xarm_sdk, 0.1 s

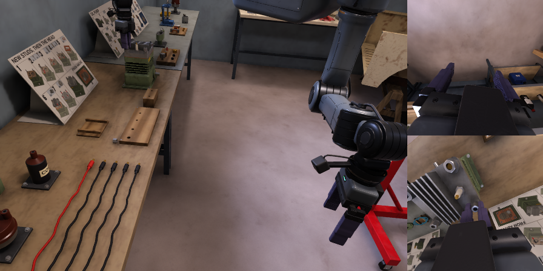R 101 -729 213, 1 0 -100, 91 42 1, 16. L 361 440 192, 13 -4 -99, 87 48 9, 94. Base. Camera 880 488 673, -63 -54 -57, -69 72 8
right.set_servo_cartesian([101.4, -729.1, 212.9, 179.6, 0.1, 114.5])
right.set_gripper_position(147)
left.set_servo_cartesian([361.0, 440.4, 192.2, 174.7, 5.4, 118.2])
left.set_gripper_position(850)
base.move(0.0, 0.0, 0.0)

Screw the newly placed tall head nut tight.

right.set_servo_cartesian([102.2, -728.0, 212.9, 179.6, 0.1, 88.5])
right.set_gripper_position(2)
left.set_servo_cartesian([361.2, 440.9, 192.4, 174.7, 5.4, 118.2])
base.move(-0.1, -0.1, 0.0)
